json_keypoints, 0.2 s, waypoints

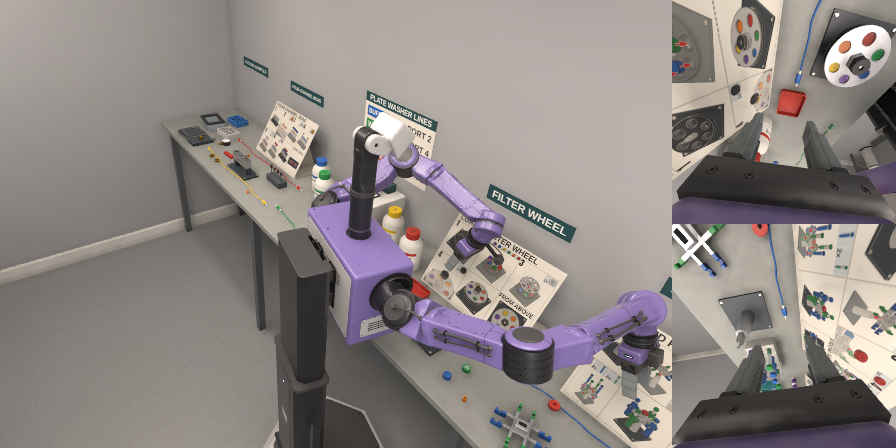R 530 -561 235, 8 -33 -94, 97 22 0, 56. L 420 -1 211, -9 35 -93, -97 -24 0, 56. Base. Camera -425 -873 1108, 35 75 -56, 92 -39 5
{"right": {"points": [520.2, -521.6, 348.2, 492.6, -569.5, 235.1, 566.7, -552.4, 235.3]}, "left": {"points": [430.9, -43.7, 323.1, 383.3, -10.3, 211.4, 457.1, 7.7, 211.2]}, "base": [0.0, 0.0, 0.000]}

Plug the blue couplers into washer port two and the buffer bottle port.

{"right": {"points": [527.6, -545.4, 278.4, 501.7, -596.6, 166.4, 575.5, -578.9, 167.0]}, "left": {"points": [430.6, -54.5, 262.6, 383.1, -20.5, 151.1, 456.8, -1.9, 151.2]}}
